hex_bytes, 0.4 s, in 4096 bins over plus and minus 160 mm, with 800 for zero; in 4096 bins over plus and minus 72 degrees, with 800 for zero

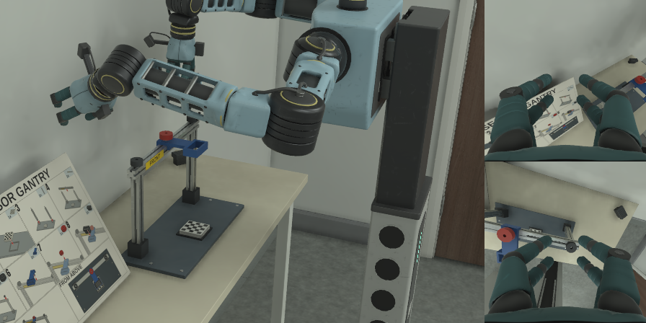R -127 603 1807, -5 100 4, 10 -4 99, 37, tips 19 -27 131, 19 27 131, -19 27 131, -19 -27 131. L -301 523 1415, -52 57 64, 78 0 63, 38, tips 18 27 131, 19 -27 131, -19 -27 131, -19 27 131. Base. Camera 924, 2 40 92, 100 -4 0

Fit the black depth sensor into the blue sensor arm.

7BBC66B037D484C6A3AB0800800800800800800800800800800800800800800800800800800A83800800800800800800800800800800800800800800800
